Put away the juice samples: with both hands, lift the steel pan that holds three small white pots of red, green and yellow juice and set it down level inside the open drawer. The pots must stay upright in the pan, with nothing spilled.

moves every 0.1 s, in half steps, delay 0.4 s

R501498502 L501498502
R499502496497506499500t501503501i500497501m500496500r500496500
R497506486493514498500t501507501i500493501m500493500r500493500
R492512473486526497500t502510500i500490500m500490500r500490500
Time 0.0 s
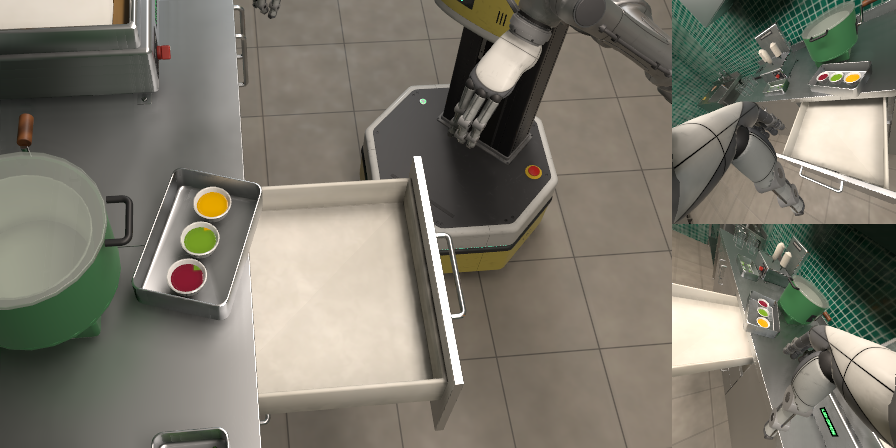C559 R494794554500600500437500422103t509490633i525612635m507613635r489613631e469776644 L572785481500600500563500578104t509510633i525388635m506387635r489387631e663777493

R490516461480538497500t502511500i500490499m500489500r500490500
R488520456477544496500t502509500i500491499m500489500r500489500
R489522453475544496500t501509500i500491500m500489500r500489500
R487522454474546495500t502510500i500490500m500489500r500489500
R489522453474546495500t502510500i500490500m500489500r500489500
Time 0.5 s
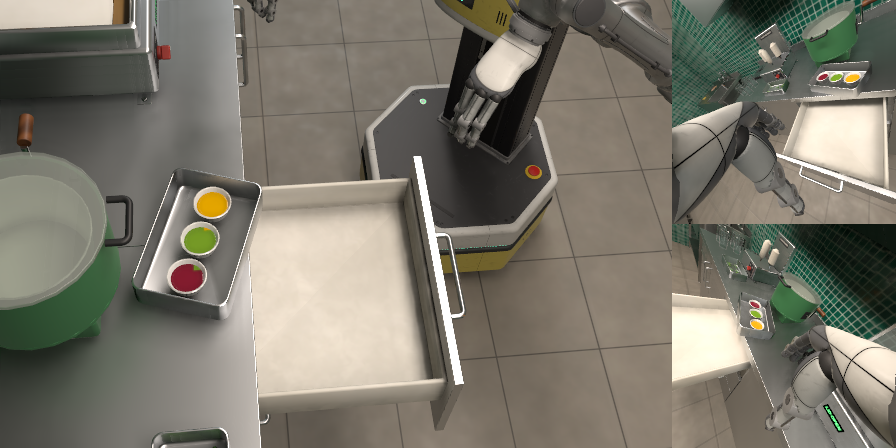C559 R492796550502600493428496431088t510499634i525603636m506604635r489604631e469776643 L572785481500600500563500578104t509510633i525388635m506387635r489387631e663777493

R489522453475546496500t501509500i500495500m500495500r500495500
R489522453475544496500t501503500i500495500m500496500r500496500
R489522453475546496500t500503500m500498500r500498500
R489522453475546496500e518502440
R490522450475546496500t500509499i500495499m500496499e526488443
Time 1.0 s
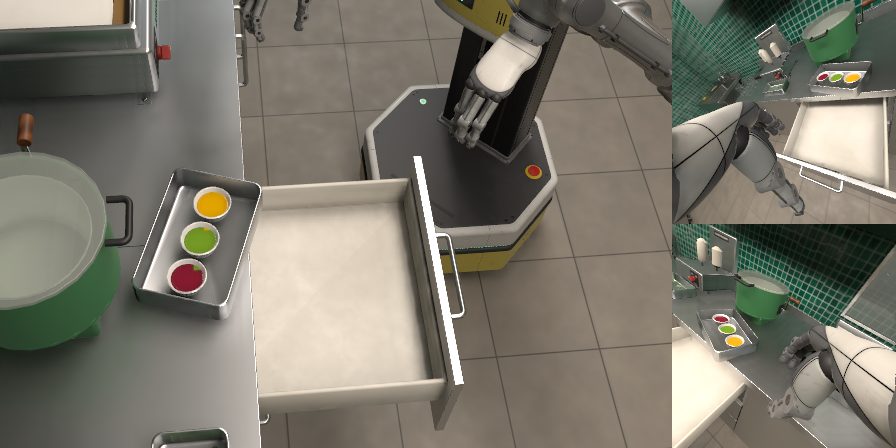C559 R489802536499596472406490467057t513514634i525588635m506586635r489587631e470777633 L572785481500600500563500578104t509510633i525388635m506387635r489387631e663777493

R491522452475546496500t500499500i500500501m500499500e533478445
R491522452477546496500t500499500i500500501e536482442
R491522452476544494500i500502500e539486438 L501498504
R489524453474544495500m500501500e543486439
R489524453475546496500e546490436
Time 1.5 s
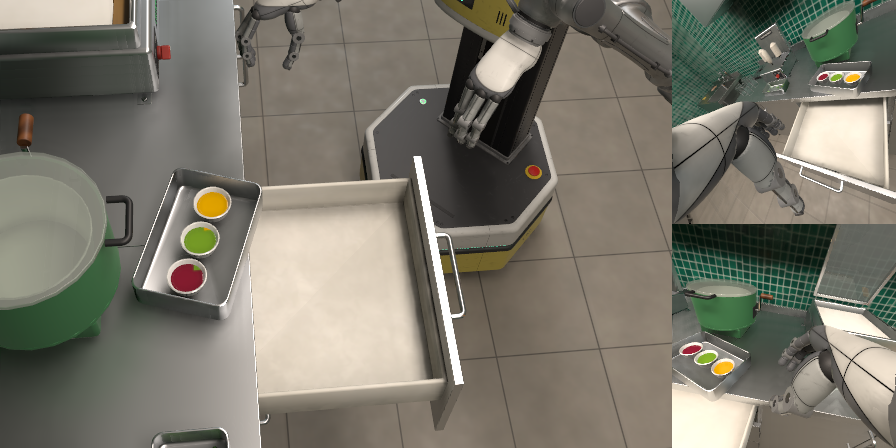C559 R485808523488588454401491509045t514521634i525582635m506582635r489584631e474777620 L572785481500600500563500578104t509510633i525388635m506387635r489387631e663777493

R491522452475546496500e544506430
R491526452477546496500e546510429
R489528453474544495500e548516429
R491526452474544495500
R491530454475544496500
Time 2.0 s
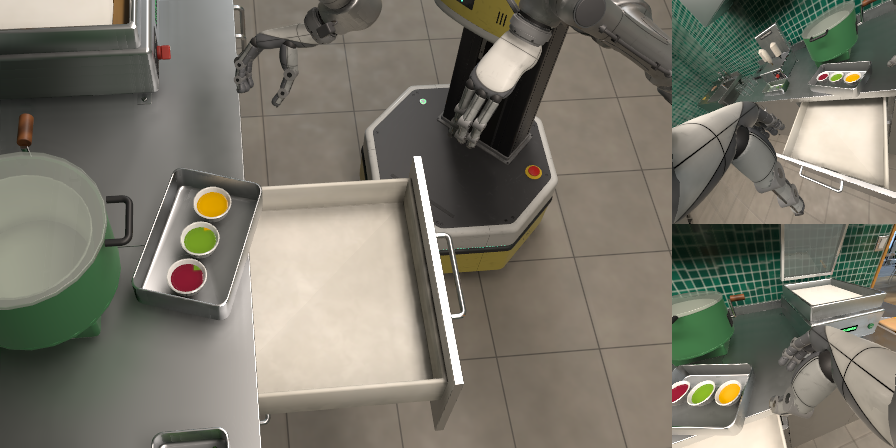C559 R481814509471578445413502549049t513518634i525584635m506583635r489584631e485772605 L572785481500600500563500578104t509510633i525388635m506387635r489387631e663777493

R491532454475546496500
R490534455475546496500
R490534457474544495500
R492532462477540496500
R494530468480534497500
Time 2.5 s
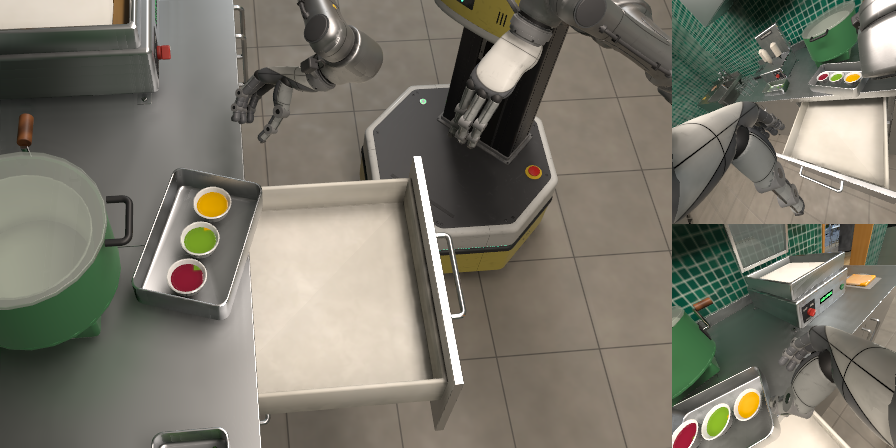C559 R478821496451568445439519577049t513518634i525584635m506584635r489584631e496778587 L572785481500600500563500578104t509510633i525388635m506387635r489387631e663777493

R495524476484526497500
R497518486489520498500
R498510494493512498500
R500504500
hold
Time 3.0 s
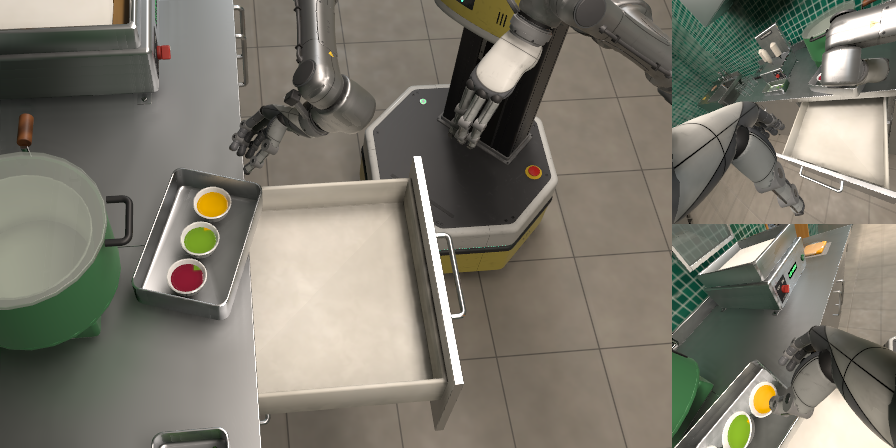C559 R475830486435561454471537588049t513518634i525584635m506584635r489584631e511790570 L572785481500600500563500578104t509510633i525388635m506387635r489387631e663777493

hold
hold
hold
R500498506
R501496508
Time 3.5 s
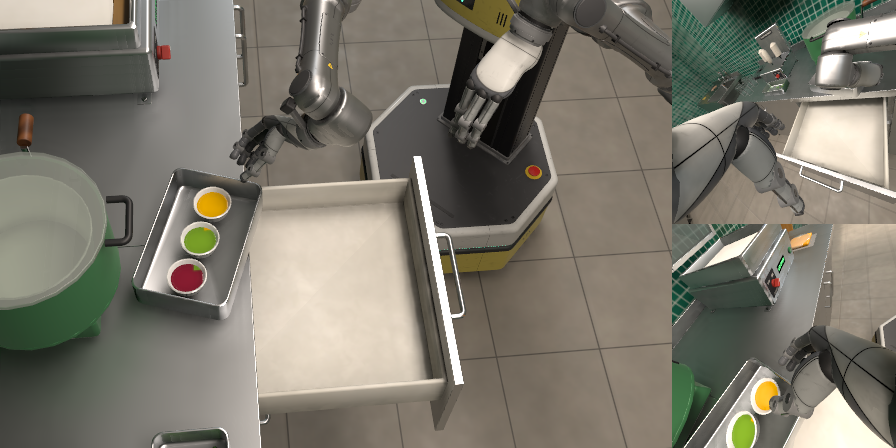C559 R474832484433560456478541589049t513518634i525584635m506584635r489584631e518794566 L572785481500600500563500578104t509510633i525388635m506387635r489387631e663777493

R502496510
hold
hold
hold
R500508504t500503500i500498500m500497500r500497500 L489504500501496502500t500497501i500503501m500503500r500503500
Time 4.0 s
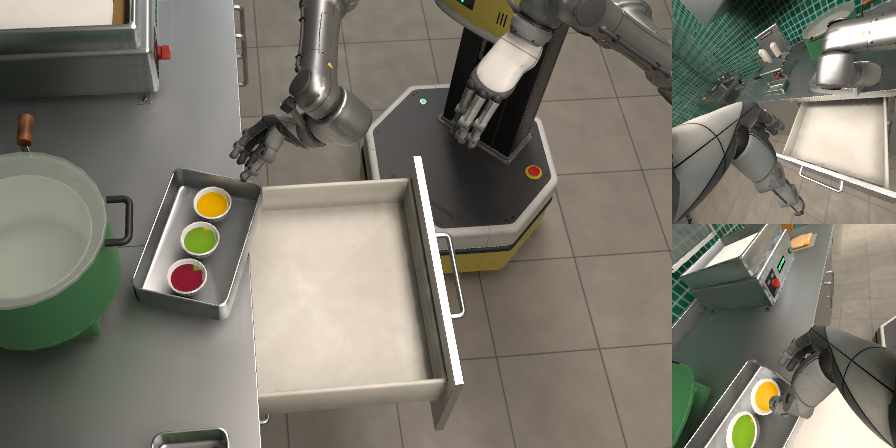C559 R474832484433559456478541589049t513518634i525584635m506584635r489584631e517794566 L572785481500600500563500578104t509510633i525388635m506387635r489387631e663777493

R498520505t501506500i500494500m500493500r500493500 L477508496501492504500t501494501i500507501m500507500r500507500
R498534505t502509500i500491500m500490500r500490500 L463516492505488507500t501491500i500509500m500510500r500510500
R498544505t502510500i500489500m500495500r500495500 L455520489505486509500t502490500i500510500m500510500r500510500
R500548504t500503500i500496500m500495500r500495500 L450524487505486509500t502491499i500509499m500510500r500510500
R500546504t500503500i500496500m500496500r500496500 L450524487505484509500t502490500i500510500m500511500r500510500
R501536504i500499500m500499500 L448524487503484509500t502490500i500510500m500511500r500511500
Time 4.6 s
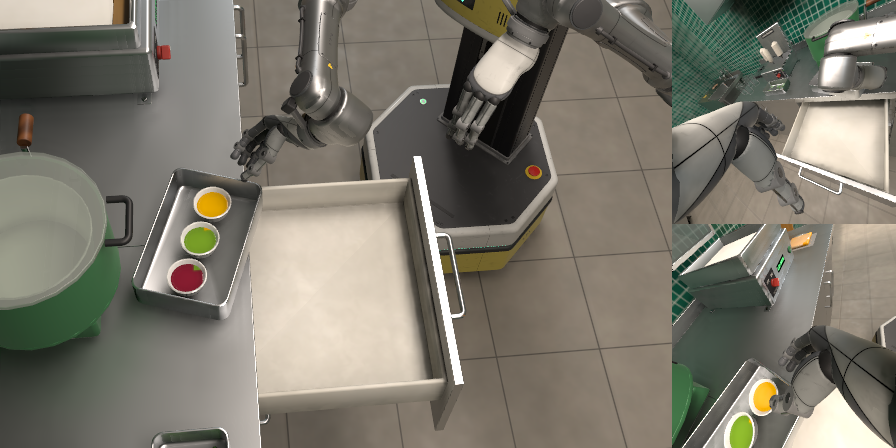C559 R475833484433559456478541589044t514521634i525582635m506581635r489581631e516794567 L570786480499600501561500580100t509507634i525391636m506391635r489390631e661777493

R500528506t501509498i500495499m500498499 L448524487503484509500t502489500i500510500m500511500r500511500
R502514510t500501500i500499500m500499500 L450524487504484511500t500499500i500501500m500501500r500506500
R502504516t500504499i500498500m500498500 L451524488506484511500t500491500i500505500m500502500r500505500
R497498520500494500500t500508498i499496499m500497499 L451524488505482509500t500500501i500502500m500502500r500501500
R493496526500488500500t500499500i500501500m500501500r500499500 L448524487505482509500t501496500i500505500m500505500r500503500
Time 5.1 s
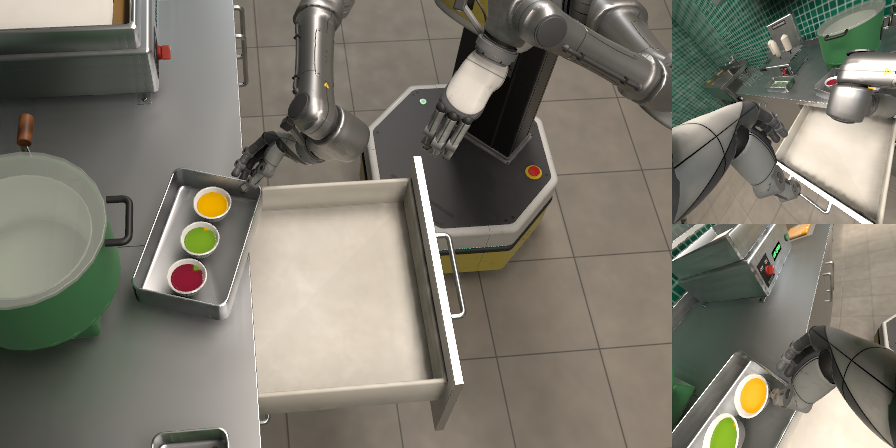C559 R474845484433559456478541589027t515529634i525572635m506572635r489572631e514800566 L557792477491599506550499587068t512491634i525408636m506408635r489407631e653779491

R487498533500482500500t499497501i500502501m500501501r499500500 L448524487504484511500t500494500i500504500m500502500
R482498539500478500500t499494502r500501500 L449524489504484511500t501482497i499510499m500504499
R477498547499472498500t499497501r500501500 L451524488503484509500t500499500i500501500m500501500
R473498553499468498500 L449524489505484509500m500501500
R469498559499468498500t500503500 L450524487505484509500
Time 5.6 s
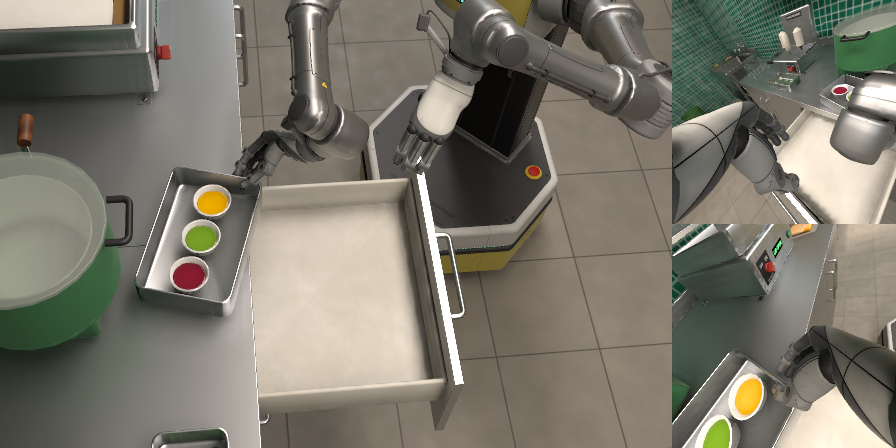C559 R474847487434559453474541588017t516535633i524568634m506570634r489571631e507799570 L544799472482598509536498593054t513484634i525414636m506414635r489415631e643782489

R470498556502470499500t501504500 L450524487504484511500
R472498555502472499500 L450524487504484511500
R473498555502474499500t501505499 L450524487503482509500t500501500
R472498555499476498500 L450524487505482509500
R473498553499478498500t501505499 L451526488505484509500
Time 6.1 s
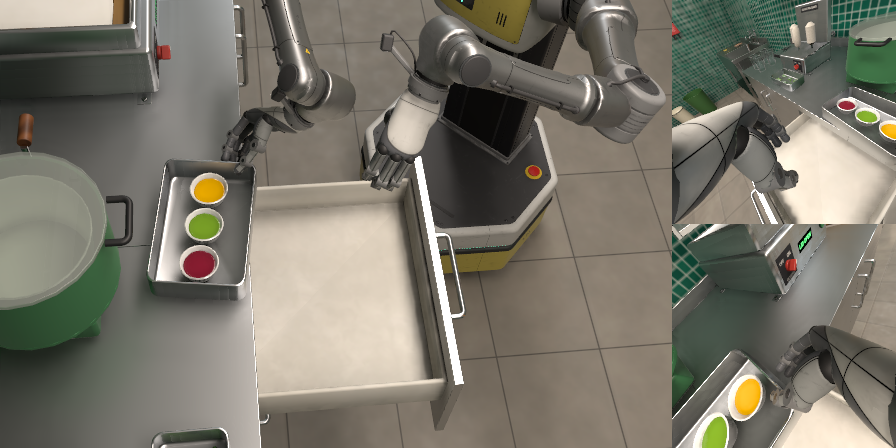C559 R469847498448558438453541578029t514526635i525571636m506571636r489572631e487793588 L531806469473596511523495597047t513480634i525417636m506416635r489416631e633785489

R477498547500480500500t501504499 L451528488506484511500
R482498539500484500500 L453526488504484511500
R487498528502490499500 L454526485504482511500
R491496521502494499500 L455528487503482509500
R498484505500496500500 L453530488503484509500
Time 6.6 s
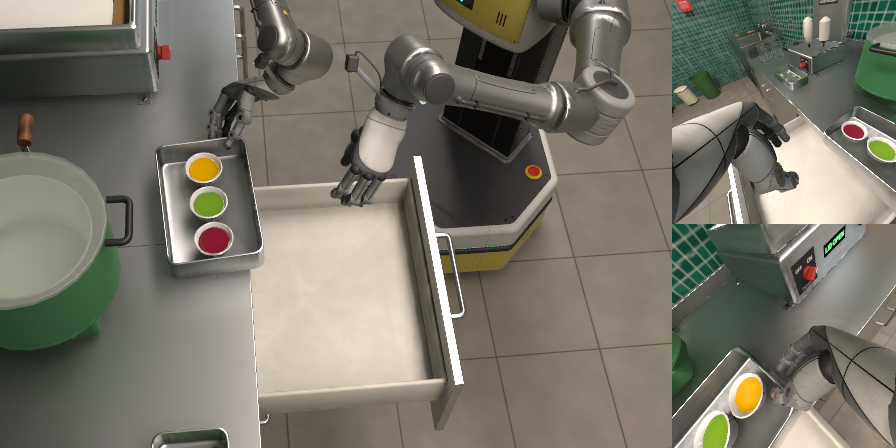C559 R462847511463559428437541566025t515530635i525571636m506571636r489572631e474790608 L517812465464593512509491599049t513482634i525417636m506416635r489416631e621789490

R504466494500498500500 L453530488504484511500
R500440489504502499500 L455530487506484511500
R489428487509506497500t500498500 L457532488506482511500
R465442481516510492500 L459534488503482509500
R441464469520512490500 L459534488503484509500
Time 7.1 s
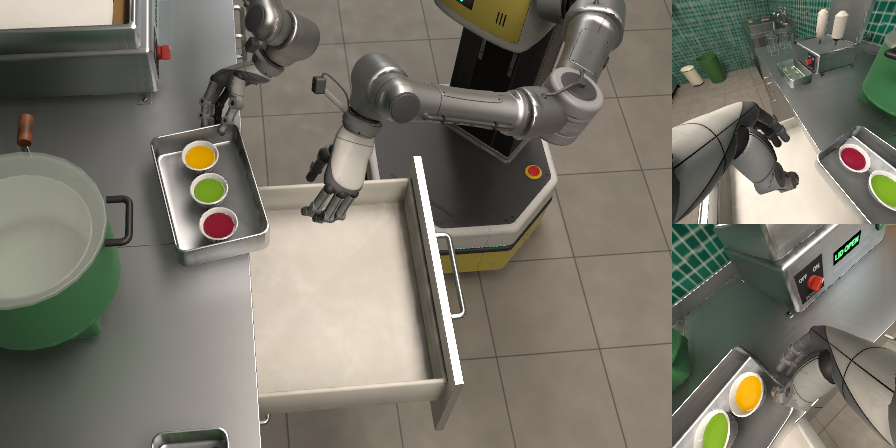C559 R459846517470559425431541560023t515531634i525571636m506571636r489572631e470789618 L504820461455589510495486599049t513482634i525417636m506416635r489416631e610793493

R427484463522512490500 L464532488503486509500
R427492463522512490500 L471528492503488507500
R440496471518510491500 L482520496502490506500
R458496479511508496500 L489512500501494504500
R478496491504506500500 L496504501501496502500
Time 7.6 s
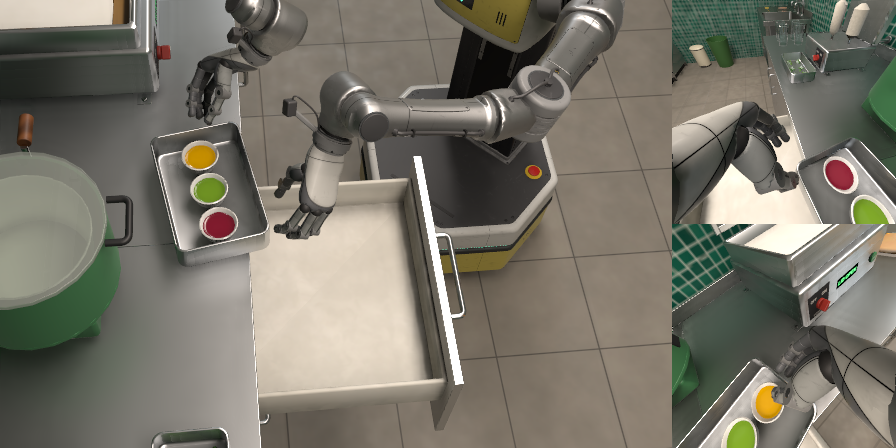C559 R452833513469568434437538568024t515531634i525571636m506571636r489572631e474785612 L492828457447584507482480596049t513482634i525417636m506416635r489416631e598798497

hold
R501498504501500502500
L503498501
hold
hold
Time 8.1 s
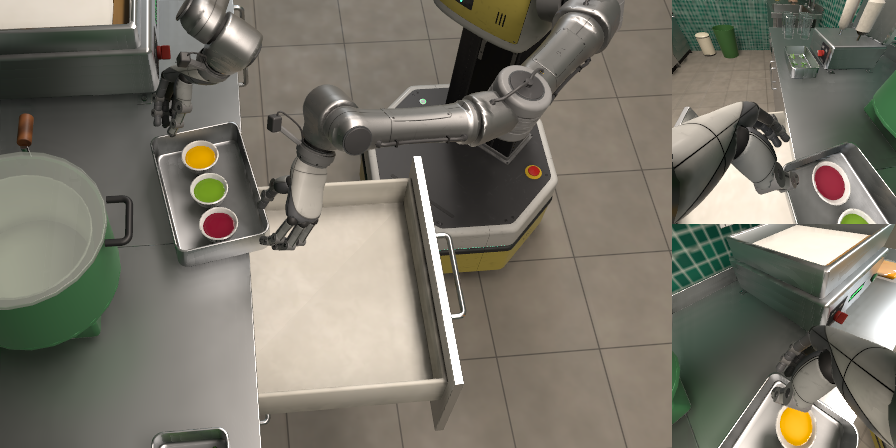C559 R438833506470579446446532578024t515531634i525571636m506571636r489572631e482788598 L486834455443582506476477594049t513482634i525417636m506416635r489416631e593801500

hold
R504498499 L506496504
R506498498
L505496502
hold
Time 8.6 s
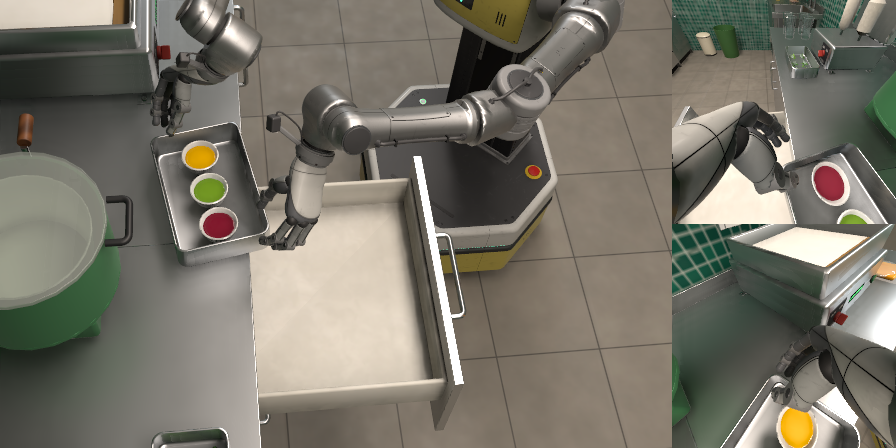C559 R438833506470579447445531578024t515531634i525571636m506571636r489572631e482788598 L486834455443582505476477594049t513482634i525417636m506416635r489416631e592800500

hold
R500504511498504501500 L489498498500504500500t501496500i500504500m500503500r500504500
R498512518498508501500 L476502494500508500500t501493500i500507500m500507500r500507500
R498530518500512500500 L472522493500510500500t502490500i500510500m500510500r500510500
R499544509500514500500 L478542493499512503500t501496500i500506500m500506500r500505500
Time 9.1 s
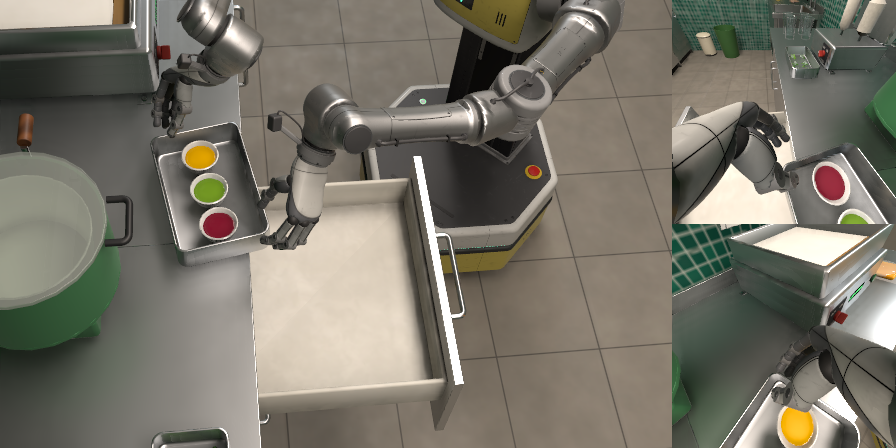C559 R438833506470579447445531578024t515531634i525571636m506571636r489572631e482788597 L486833456443582505475477594049t513482634i525417636m506416635r489416631e593800500

R503546501500510500500 L489550493499510503500t501497500i500505500m500505500r500505500
R504538500 L499546498499506503500t501497500m500503500
R505528502500502500500 L503536503m500503500
R504520505 L504522505500502500500t500496499i500504499
L503512503t500499500i500501500
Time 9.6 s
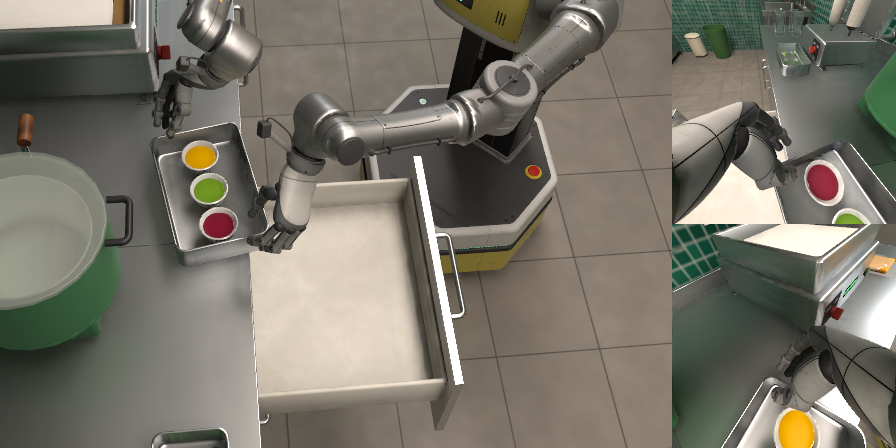C559 R437839509465579449451532581024t515531634i525571636m506571636r489572631e481790597 L481838454443582509482477596031t515473634i525426636m506425635r489425631e587803503

R501502502 L503504501500500500500t500499500i500501500
Lt500495499i500502499m500502499
Lt500500501i500499500m501500500
Ri500497500m500497500r500498500 L505498502t500500501i500501500m500501500r500502500
R503502503t501504501i500494500m500494500r500495500 L505502502t500498501i500503501m500504501r500505500
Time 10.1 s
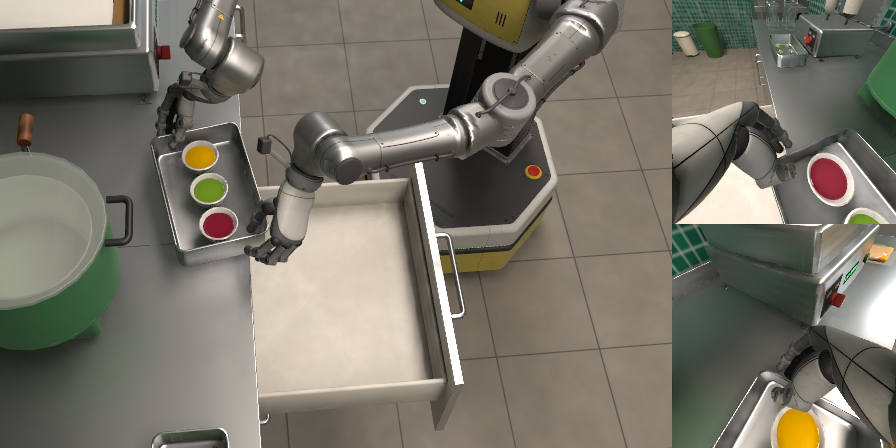C559 R438846509464578449453532583024t515531634i525571636m506571636r489572631e480794597 L480846454444582511485477596024t515470634i525431635m506429635r489428631e588808502

R503508503i500494500r500495500 L505508502t501495500r500505500
R501510502t501504500i500494499m500494499r500495500 L503510503t501494500i500505500m500505500r500505500
R501508502t501506500i500494500m500494500r500495500 L503508501t501495500i500506500m500506500r500505500
R503504501t501506500i500495500m500494500r500495500 L503504501t501495500i500506500m500506500r500505500
Ri500501500m500501500r500495500 Lt501495500i500506500m500505500r500505500
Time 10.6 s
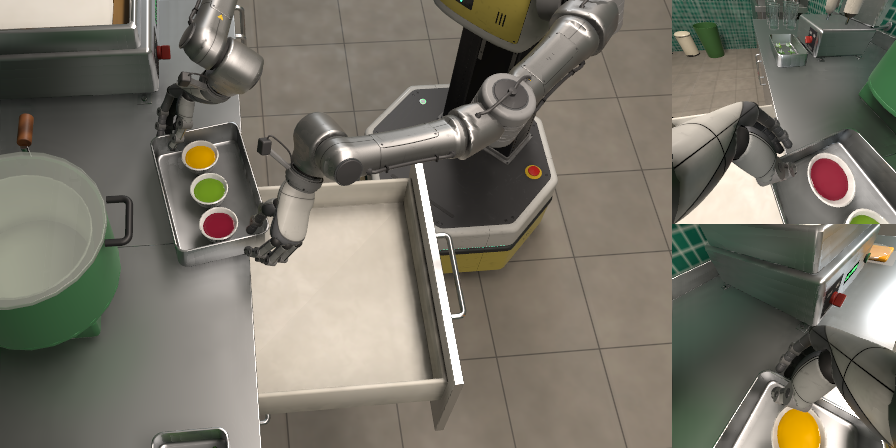C559 R438846508464579449453532583021t515531634i525568636m506568636r489570631e480794597 L480847454443582511485477596021t515468635i525431635m507431635r489430631e588808502

Rt501505500m500502499r500495500 Lt501495500i500506500m500506500r500505500
Rt501505500r500495500 Lt501495500m500506500r500505500
Rt501505500r500497500 L503498503t501493498i499505498m500502499r500507500
Rt501506498i500496499m500498500 Lt502480492i498510495m500504497
Rt502518492i499489496m500494498r500495498 Lt504469485i497516492m499507495r500505498
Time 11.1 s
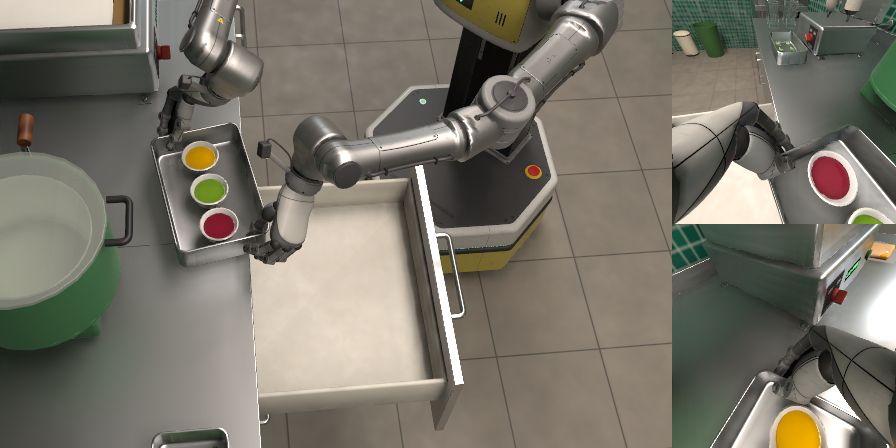C559 R437848509464579449453532583006t517539635i525561636m506561636r489562632e480795597 L480849454443582511485477596004t517460635i525440636m506439636r489438631e588809502

R501498502500500500500t503529486i498483494m500491497r500494497 L503498503t504468484i496517492m499508495r500507497
Rt503530485i497484493m499491496r500493497 Lt504468484i496518492m499509495
Rt503529486 Lt504468485r500506497
Rt503529486 Lt504468485
Rt503529486 Lt504467485m500508497
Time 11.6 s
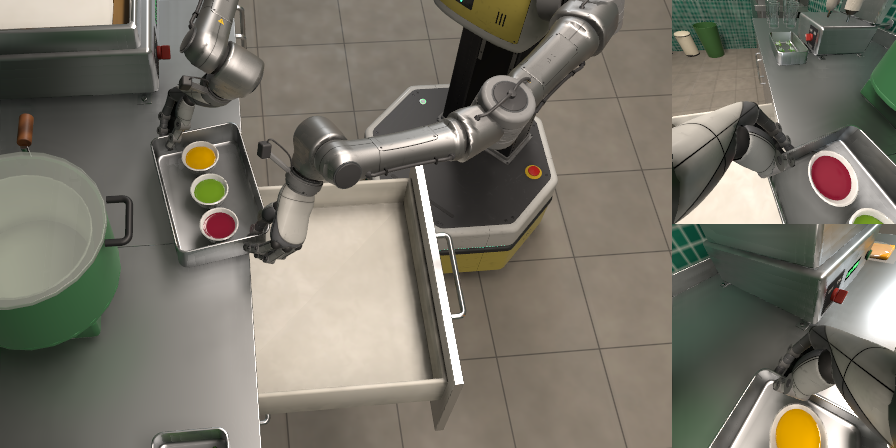C559 R438849508464579450453532583002t517543634i525562635m506562635r489560632e480795596 L480849454443582511485477596000t517458634i526443635m507442635r489443632e588809502

R503496503t503529486 L503494503t504467484m500507497r500505498
R503492503t503529486 L503490503t504467484
R503484503t503529486 L503482503t504467485i491517492
R503474503t503528486 L504474505t504467484
R503466503t502528486 L506468504t505467484i491518491
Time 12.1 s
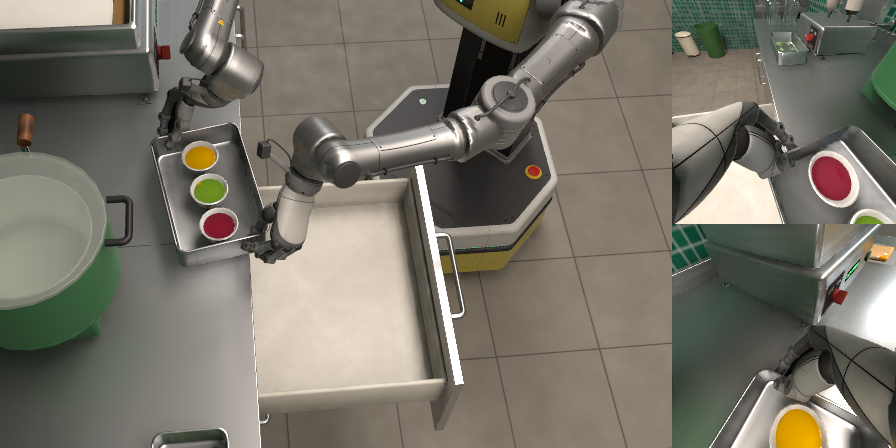C559 R437849508464579450453531583000t518544634i524560635m506561635r488559632e480795596 L480849454444582510485477596000t517459634i530444635m506443635r489444631e588809502

R503464503t502528486 L506466504t505467484
R505470502t502528486 L505472502t505467484
R505478502497500499500t502529486 L505478502503502501500t505467484
R503486501t502528486 Lt505467484
R503492501t502528486 Lt505467484r500506497
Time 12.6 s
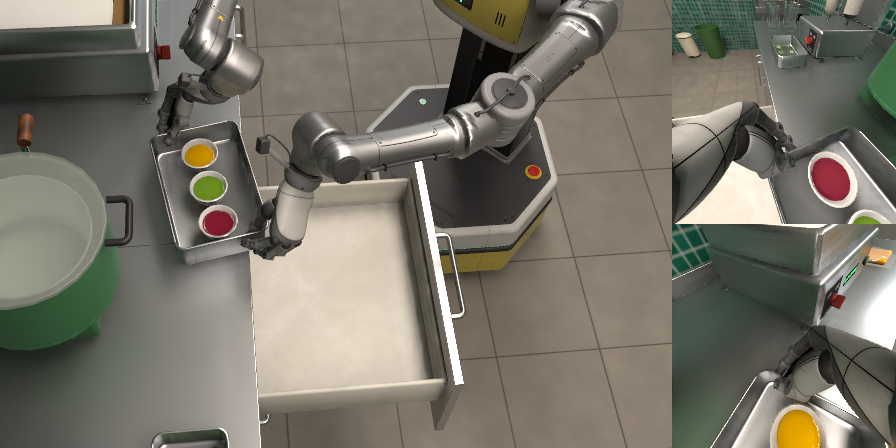C559 R437845509464579451453531583000t518544634i524560634m506561634r488559632e480793596 L480845454444582510485477596000t517458634i528444635m507443635r489444632e588807502

Rt502528486 Lt505467484
Rt502528486i499487495 Lt505467484
Rt501528486 Lt505466484i493518491
Rt501528486 Lt505466484m499506497
Rt501528486 Lt505466484
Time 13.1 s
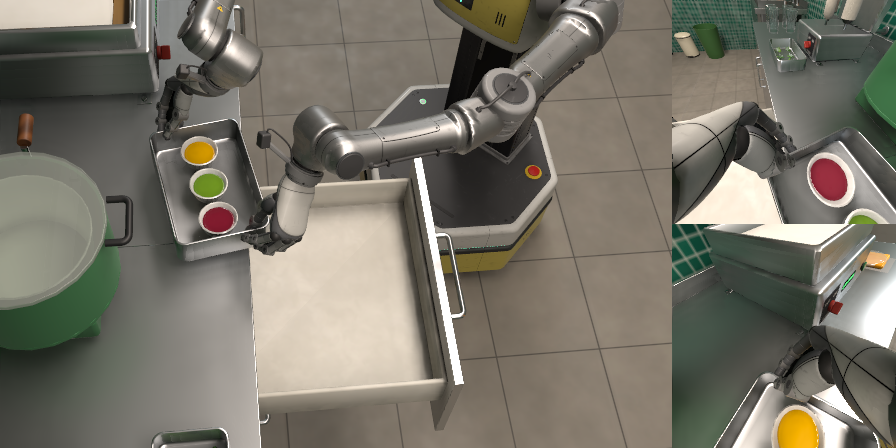C559 R437841508464579450453531583000t518544634i524560634m506560634r488559631e481791597 L480842454443582511485477596000t517459635i528444635m507443635r488444632e588805503

Rt501528486 Lt505466483m500506497
Rt501528486 Lt505466483
Rt501528486 Lt505466483
Rt501528486 Lt505467484
Rt501528486 Lt505467484
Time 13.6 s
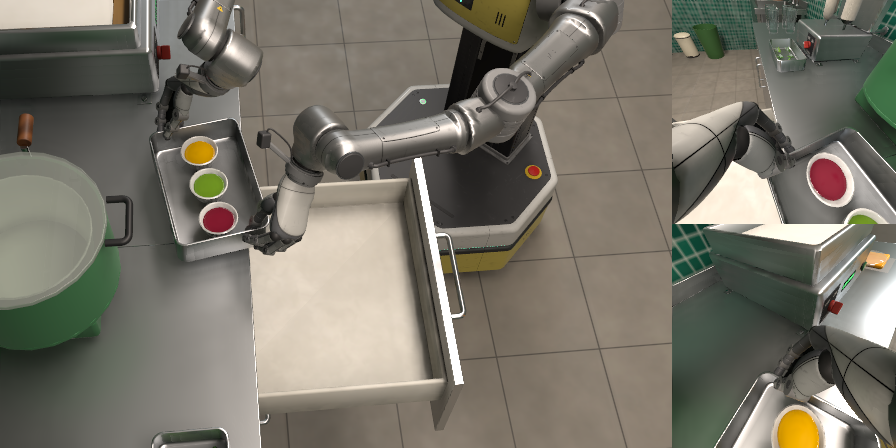C559 R437841508464579450453531583000t518544634i525560634m506560634r488559631e481791597 L480842454443582511485477596000t517459635i525444635m506443635r488444631e588805503

Rt501528486 Lt505467484
Rt501528486 Lt505466484i496518492
Rt500528486 Lt505466484
Rt500528486 Lt505467484
R503498503t500528486 L504500505t505466484i494519491
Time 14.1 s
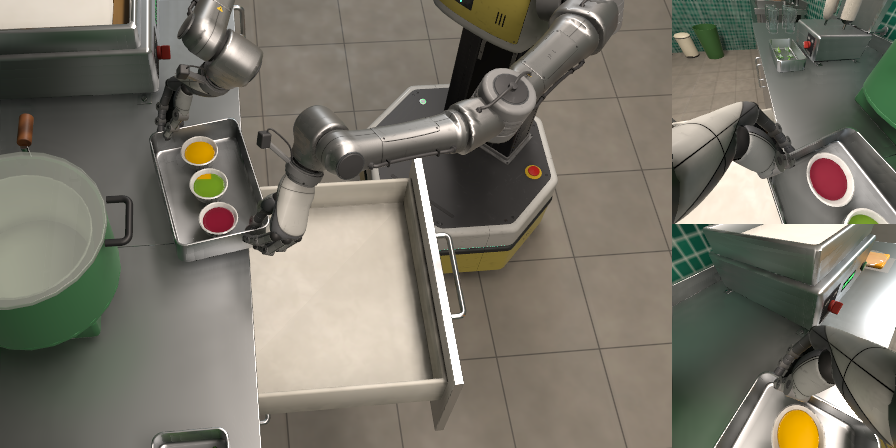C559 R437841508464579450453531583000t518544634i525560634m506560634r488559631e481791597 L480842454443582511486477596000t517459634i525444635m507443635r488444631e588805503

R503504503t500528486 L504506505t505466484
R503510503t500528486 L506516504t505466484
R504512500t500528486 L505520502t505466483i497518491
R504508500t500528486 L505516502t505466483
R503504503t500528486 L505510502t505466484i498517492
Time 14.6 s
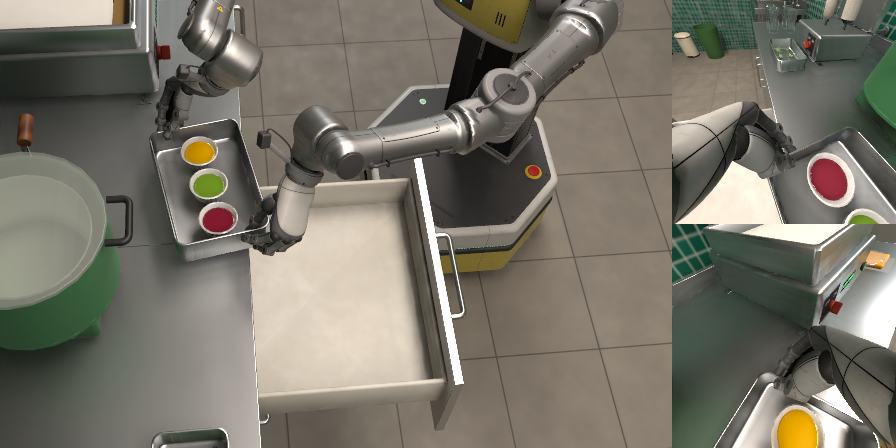C559 R437841508464579450453531583000t518544634i525560634m506560634r488559631e481792597 L480842454443582511485477596000t517459635i526444635m507443635r488444631e588805503

R503500503t500528486 L504502505t505466484
Rt500529486 Lt504466484i500516493m499505498
Rt500529487 Lt504466484
Rt500529486 Lt504466484i499517492
Rt500529486 L503498503t504467484i496518492
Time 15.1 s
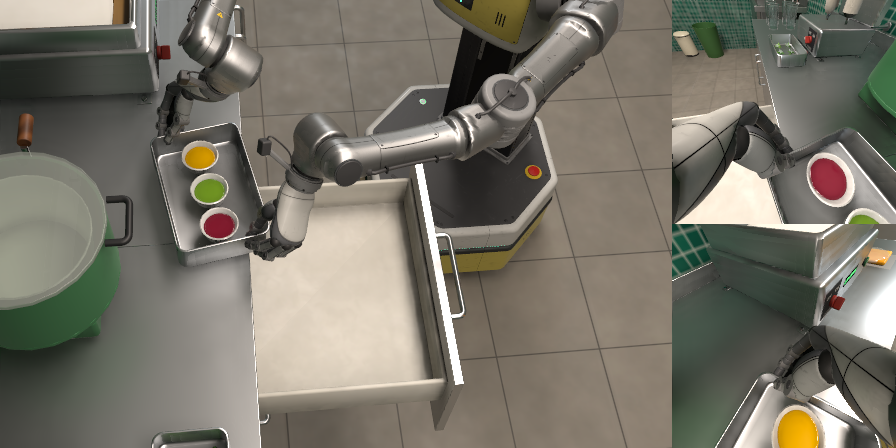C559 R437845508465579450453531583000t517544634i525559634m506560634r488558631e480793597 L480847453443582511486477596000t517458634i521444635m507443635r488444631e589808502

Rt499529486 Lt504466484i494518491
Rt499519492i498492497m500496498r500497499 L501498504500500500500t502477491i492512495m500503499r501503499
Rt500505498i500498499m500499499r500499500 Lt501494499i498503499m500501500r500501500
R503498501t500499500i500501500m500501500r500501500 L503500503t500501500i502500500m500499500r500499500
Li501500500
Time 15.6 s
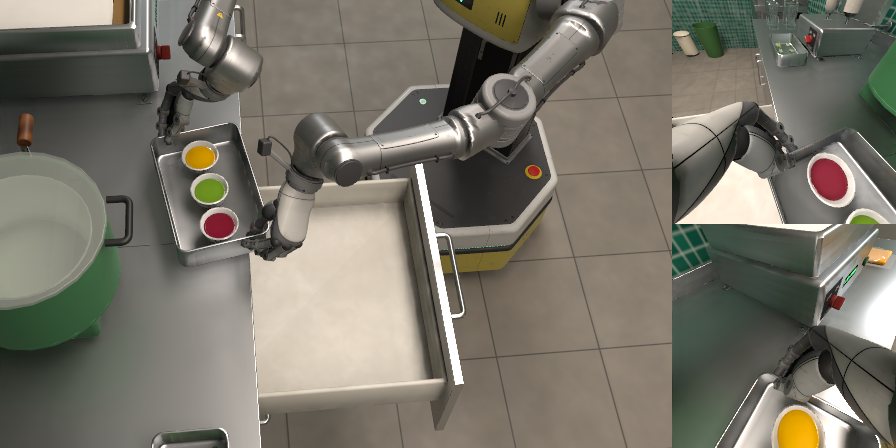C559 R437845509465579450453531583000t517544634i525559634m506560634r488558631e480793596 L480847454443582511485477596000t517459635i531445635m506444635r488445631e588808502

Rt500499500m500501500r500501500 Lt500500499i500499499m500499499r500499500
R503498501i500501500m500501500r500501500 L503500503t500500499i500499499m500499499r500499500
Rt500497500i500503500m500504500r500504500 Lt500503499i501496499m500496500r500496500
Rt499493500i500507500m500506500r500506499 Lt499507500i500491500m500491501r500489500
Ri500507500m501505501r500507500 Lt499506500i497489500m500491501
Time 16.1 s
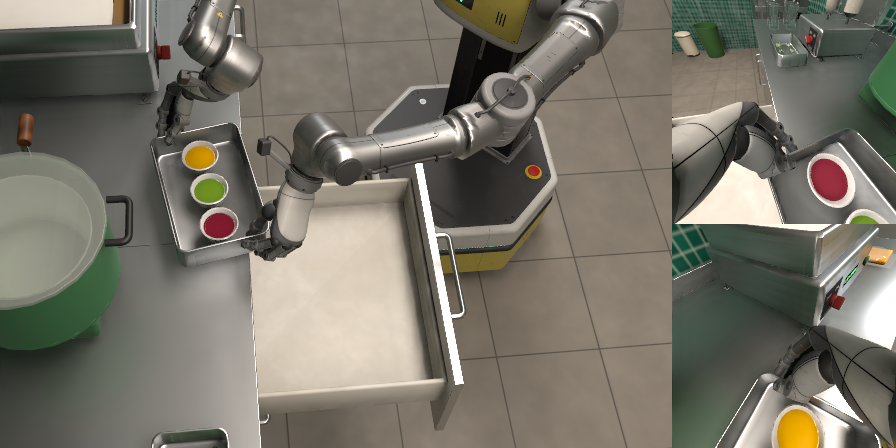C559 R438845509465579450453532583003t517542634i525561635m506562634r488560632e480793597 L480847454443582511485477596003t517461635i529443636m506442635r488443631e588808502

Ri500504501 Lt500503500i497494500m500495500
Ri500500501m501500501 Li497499500m500499500
Rt500499500m500499500 Li498501500
R503500501
R503506501 L503502503
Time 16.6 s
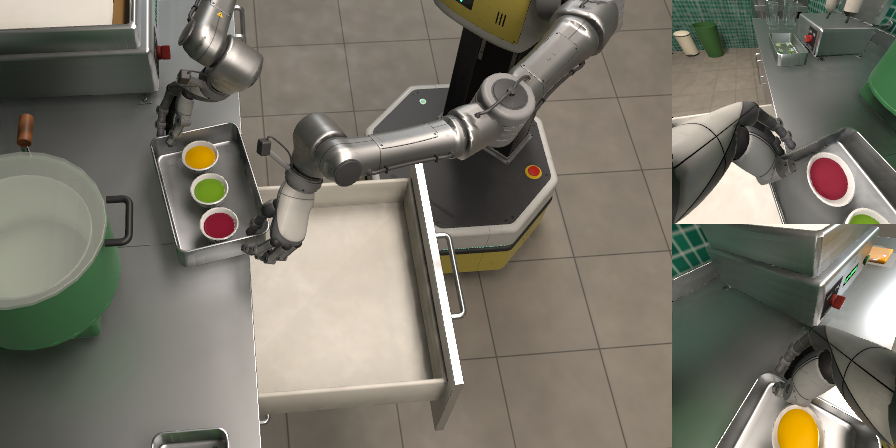C559 R438845508465579449453532583015t516536634i525568635m506567634r488566631e480793597 L480847454443582511485476596016t516466634i529434635m506434635r488434631e588808502

R503514501 L503506503
R503516503 L503508503
R503514503 L503506503
hold
hold
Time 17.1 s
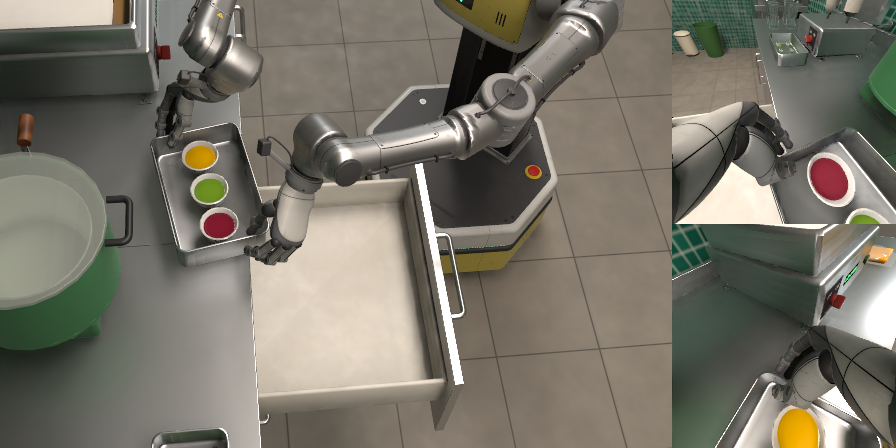C559 R438846508464579449453532583017t516534634i525568636m506567635r488568632e480794597 L480847454443582511485476596018t516467634i525432635m506433635r488432631e588808502

hold
R501502502t500502500i500497500m500498500r500497500 L503502501t500498500i499501500m500502500r500503500
R501506502t501504500i500494500m500495500r500495500 L503506501t501496500i499503500m500504500r500505500
Ri500494500r500494500 Lm500504500r500505500
Rt501504500i500494499m500495500r500494500 Lt501496500i500503500m500505500r500505500
